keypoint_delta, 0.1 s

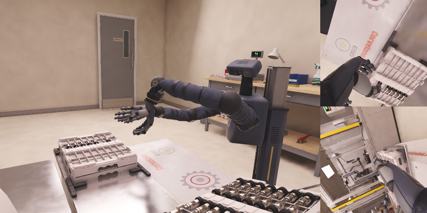R -149 237 1142, -32 -64 -69, -80 58 -17, 29, tips 56 104 74, 26 141 100, 5 153 102, -18 145 97, -40 123 85. L -112 298 938, -85 50 -15, -49 -87 -9, 45, tips 15 -17 124, 21 -77 125, 4 -76 125, -12 -77 122, -28 -80 110. Camera 1158, 1 21 98, 100 -4 0

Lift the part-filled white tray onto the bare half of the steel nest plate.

R500519500503498501496503499t500501500i500502497m500500500r500500500l500500500 L500520500497496499502503500t500500500i500500500m500501500r500500500l500499500
